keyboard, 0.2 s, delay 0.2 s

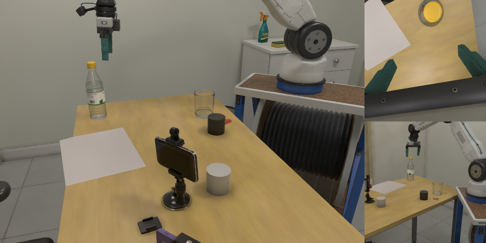R -263 216 1042, -7 100 -1, -11 0 99, 110. Camera 470, 0 42 91, 100 1 0

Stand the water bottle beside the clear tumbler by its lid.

> a18 f3 w4
